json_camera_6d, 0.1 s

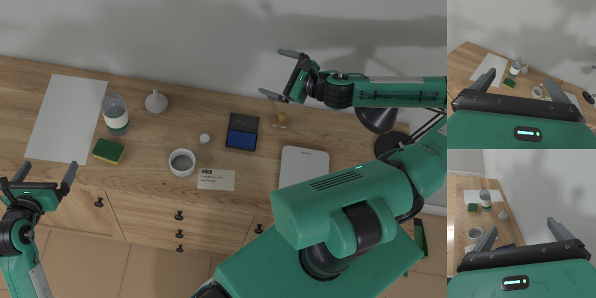R 138 -215 1276, -73 -34 59, 44 -90 3, 110. L -415 43 1096, 11 -66 74, 99 0 -15, 110. Camera 1456, 8 -45 -89
{"right": {"position": [0.138, -0.215, 1.276], "rotation": [-0.521, -0.279, -0.807, 0.437, -0.899, 0.029], "gripper": 0.110}, "left": {"position": [-0.415, 0.043, 1.096], "rotation": [-0.103, -0.750, -0.653, 0.988, -0.004, -0.152], "gripper": 0.110}}

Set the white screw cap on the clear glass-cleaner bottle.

{"right": {"position": [0.138, -0.215, 1.276], "rotation": [-0.521, -0.279, -0.807, 0.437, -0.899, 0.029], "gripper": 0.110}, "left": {"position": [-0.415, 0.043, 1.096], "rotation": [-0.103, -0.750, -0.653, 0.988, -0.004, -0.152], "gripper": 0.110}}
